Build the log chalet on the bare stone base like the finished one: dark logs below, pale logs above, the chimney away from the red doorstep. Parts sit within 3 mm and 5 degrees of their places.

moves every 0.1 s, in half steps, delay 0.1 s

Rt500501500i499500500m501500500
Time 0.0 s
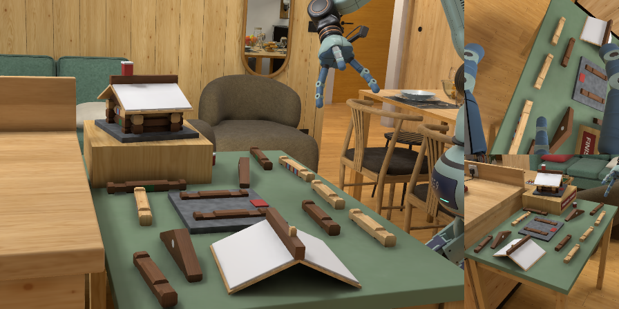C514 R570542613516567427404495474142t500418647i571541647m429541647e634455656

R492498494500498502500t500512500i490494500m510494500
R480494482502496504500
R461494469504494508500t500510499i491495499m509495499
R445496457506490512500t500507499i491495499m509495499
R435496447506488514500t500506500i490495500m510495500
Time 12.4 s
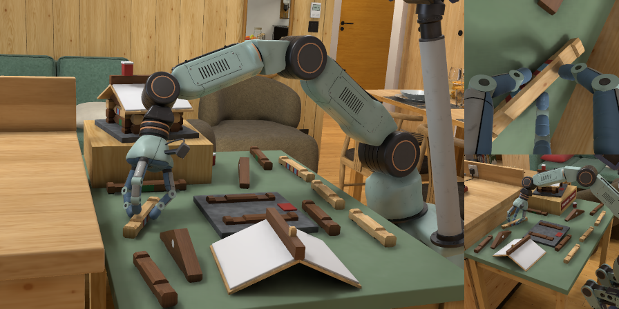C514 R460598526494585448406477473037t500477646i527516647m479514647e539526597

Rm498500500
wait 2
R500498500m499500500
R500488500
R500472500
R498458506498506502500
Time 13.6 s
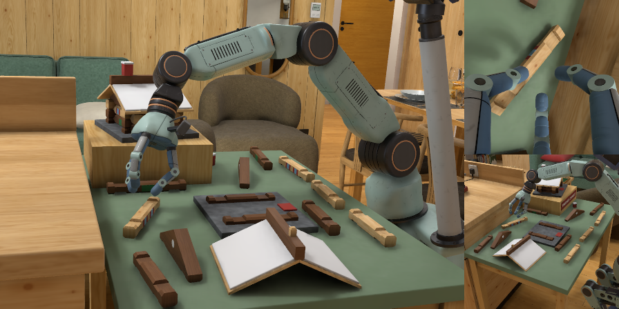C514 R458586531482583448404474492039t500473646i524514647m476514647e546517602

R495488540498538506500
R495490538498536506500
R495494538500536506500
R495494536500536508500
R495494536500538508500
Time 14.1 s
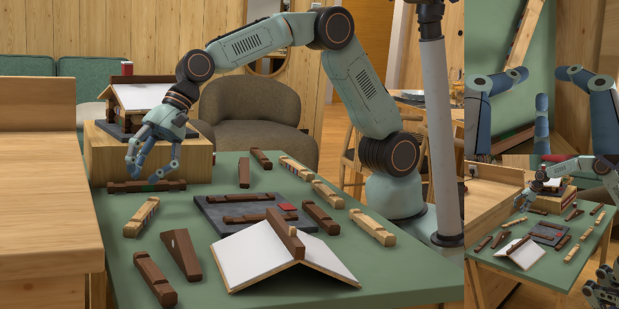C514 R456583543460581456409469526039t500473646i524514647m476514647e556509608

R495494536502538508500
R493496538502536506500
R493498536502536506500
R493500536504536506500
R495498532504536506500
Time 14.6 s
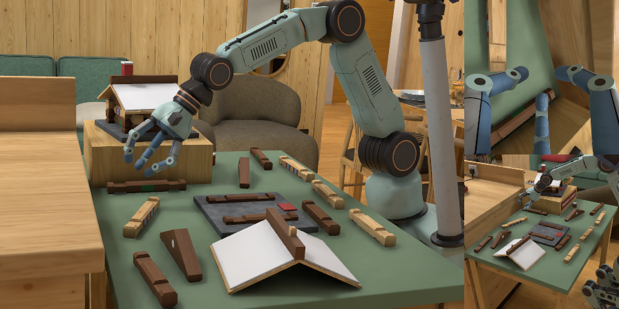C514 R454582553443578474425463554039t500473646i524514647m476514647e562505610

R495498526502528504500
hold
hold
hold
Rt500495500i504502500m489506500
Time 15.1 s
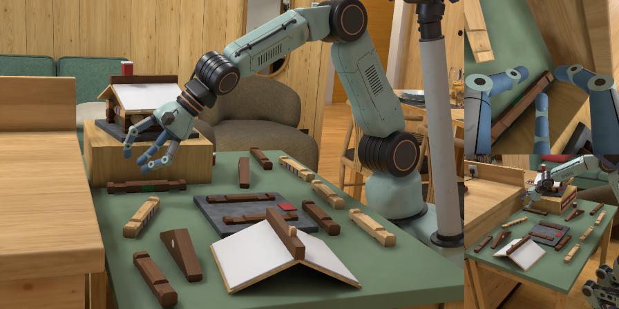C514 R453582559437576487437460566039t500473646i524514647m476514647e562504609

Rm481511502
Rm479512502
Rm478512500
Rm483510500
Rm487508499
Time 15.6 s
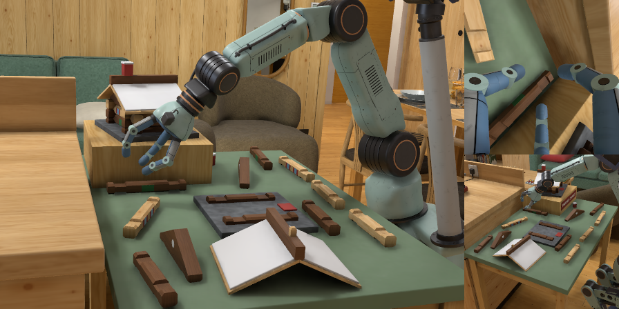C514 R453582559437576487437459566063t500468646i527516647m452528649e562504609

Rm491506500
Rm492505500
Rm493504500
Rm493504499
Rm492504498
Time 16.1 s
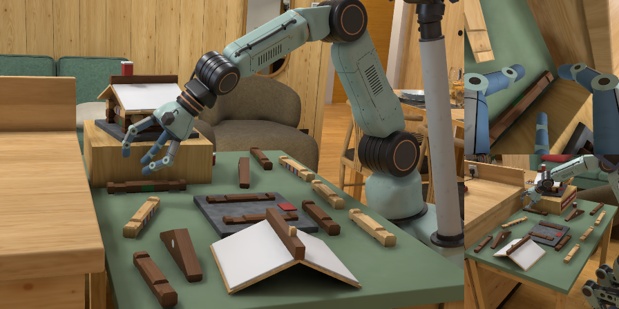C514 R453582559437576487437460566075t500468646i527516647m437537648e562504609

Rm493504498
R500502500
R502510502500500502500m498501500
R504518504
R504518504498500502500
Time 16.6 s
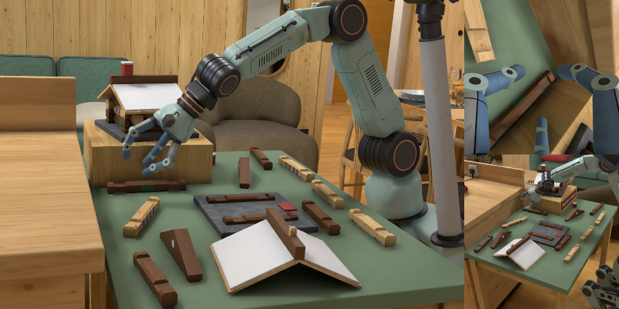C514 R453583559436576487437459566081t500468646i527516647m429541646e562504609

R502518502
R502522500
R500526500
R500524500
R500518500
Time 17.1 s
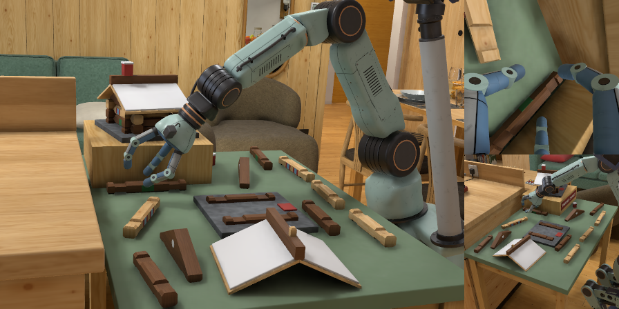C514 R454589559436575486438459567081t500468646i527516647m429541647e561505609

R500510500
hold
R504500492
R506500484
R506500480
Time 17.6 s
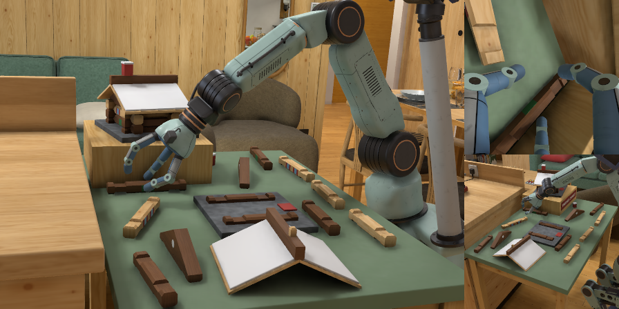C514 R454591558436575486438459567081t500468646i527516647m429541647e561505608

R506500480
R508500482
R508500482m500499499
R506500480m499498499
R506500482
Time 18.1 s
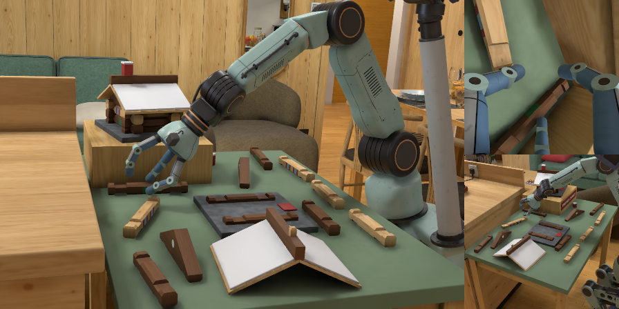C514 R456591553436575486438459567081t500468646i527516647m429541646e560506606

R504500490m499498500
Rm500498501
R498494502m500499502
R498488504m503499503
R498480504m502501501
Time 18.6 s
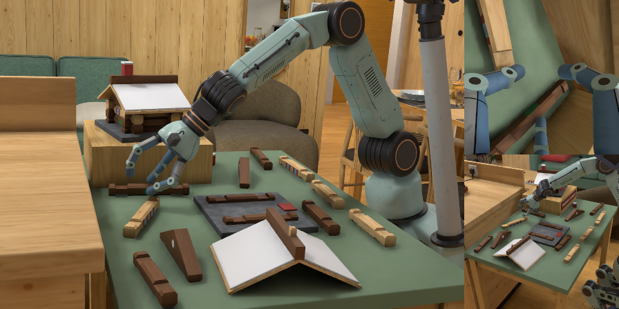C514 R456590551436575486438459567082t500468646i527516647m428540647e560506606

R500476502m501501500
R500484500
Rm499501499
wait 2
Rm501499499
Rm510494503
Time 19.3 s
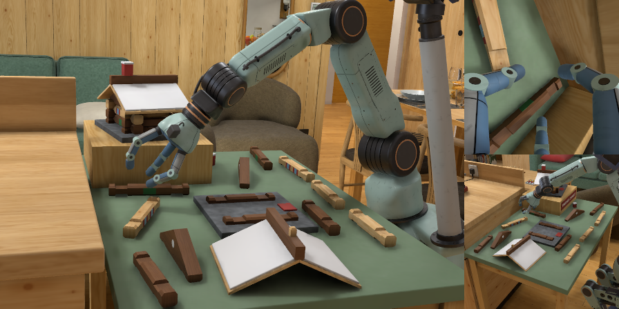C514 R456587552436575486438459567081t500468646i527516647m429541647e562505607

Rm522487506
Rm522487505
Rm522488503
Rm515491500
Rm512493499
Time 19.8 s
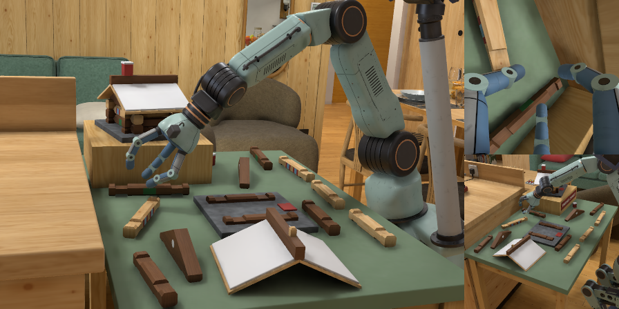C514 R456587552436575486438459567061t500468646i527516647m455526652e562505607

Rm509495498
Rm507496497
Rm506496497
Rm506496496
hold
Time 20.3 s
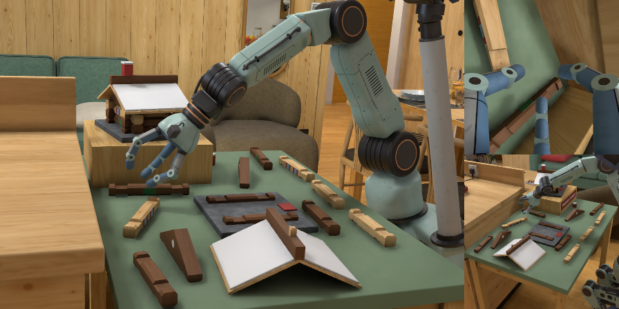C514 R456587552436575486438459567051t500468646i527516647m469518649e562505607

R500500502t500501500i499500499m504498498
R500498516496504498500i499500500
R499496532494508498500
R497496550492512498500
R495496562490514496500
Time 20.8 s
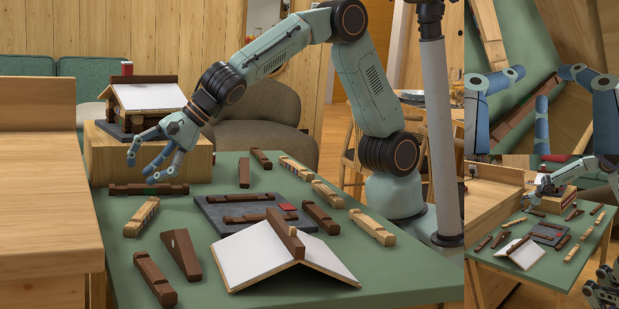C514 R456586557436575486440462570046t500469646i527516647m473515646e563504608

R497496558492512494500
R497494546494510496500
R500498524496506498500
R500500508
hold
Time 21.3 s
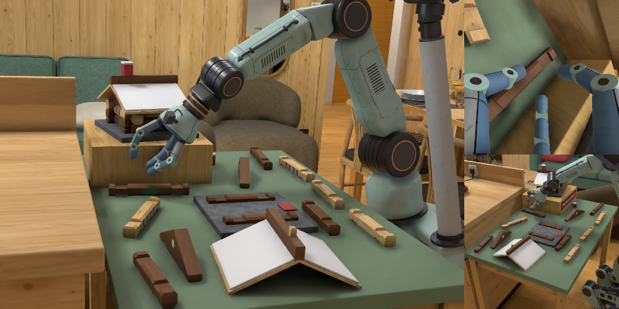C514 R456585568437577487445468578046t500469646i527516647m473515646e565502613

hold
R502522504504500500500
R502542506506500502500
R502546504
R502538502
R500530502
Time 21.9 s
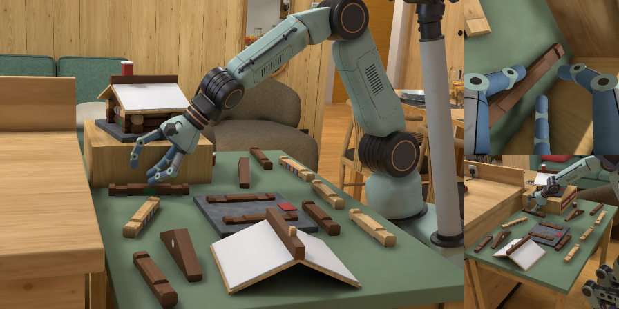C514 R456592569436576489446466577046t500469646i527516647m473515646e563503612

R500524500
R500514500
R500510500
hold
hold
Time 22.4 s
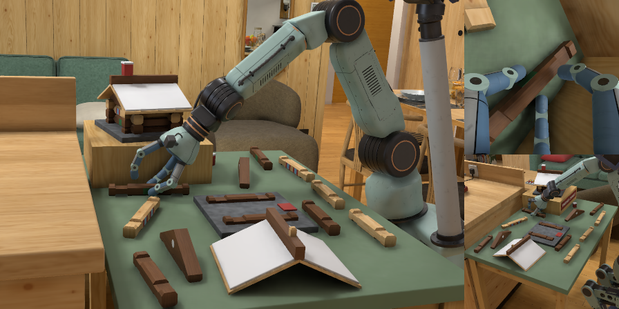C514 R456598569436576489446466577046t500469646i527516647m473515646e561505611

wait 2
Rt500509500i501500499m509495500
Rt500512500
Ri501500500
hold
Rt500503500
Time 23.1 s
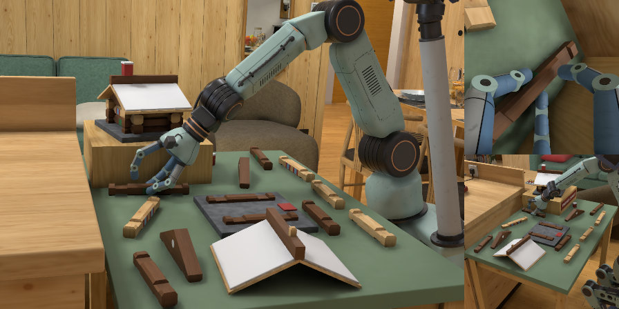C514 R456598569436576489446466577034t500479647i527516646m480512647e561505611

Rt500504500m503497500
Rt500505499m504496499
Rt500506498m505494499
Rm506493498
Rt500505497m507492497
hold
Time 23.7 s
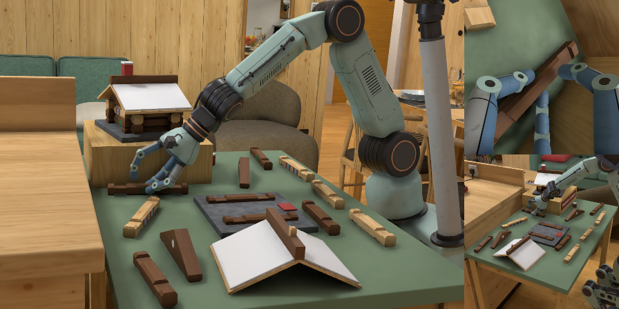C514 R456598569436576489446466577033t500481647i528516647m481512648e561505611

hold
R500480500
R500456500
R500432500
R502420500502498500500
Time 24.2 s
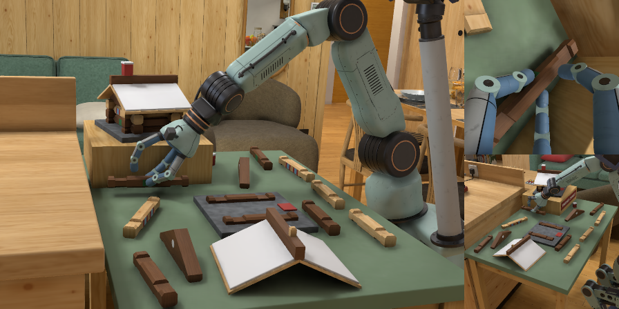C514 R456592569436576489446466577032t500481647i528516647m482511648e563504612

R518426494502488500500
R536444489500476500500
R546466487500468500500
R550486485500464500500
R550496485500464500500
